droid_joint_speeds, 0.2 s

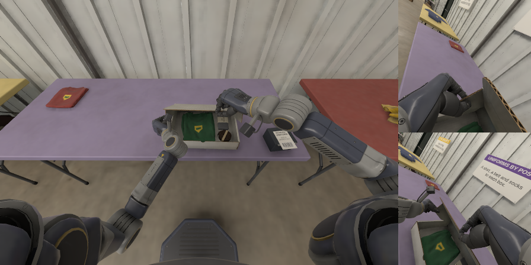R joints 59 71 -80 120 58 -45 21, 488 -73 320, 36 32 -88, 66 58 48, 0, tips 15 38 125, 18 50 125, 7 44 72, -10 40 64, -22 39 58. L joints 11 15 -41 91 -53 -66 150, 602 159 176, 93 -18 -32, -15 -98 10, 0, tips 15 -37 124, 17 -50 125, 6 -45 63, -10 -43 56, -22 -42 51. Torso joints 578. Base. Camera 108 -1 687, 61 0 -79, 0 -100 0

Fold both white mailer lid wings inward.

[-0.72, -0.23, 0.08, -0.24, -1.05, -0.32, 0.76, 1.00, 0.000, 0.000, 0.000, 0.000, 0.000, 0.000, 0.000, 0.000, 0.000, 0.000, 0.000, 0.000, 0.000, 0.000, 0.000, 0.00, 0.00, 0.00, 0.00, 0.00, 0.00, 0.00, 1.00, 0.000, 0.000, 0.000, 0.000, 0.000, 0.000, 0.000, 0.000, 0.000, 0.000, 0.000, 0.000, 0.000, 0.000, 0.000, 0.000, 0.000, 0.000, 0.00]
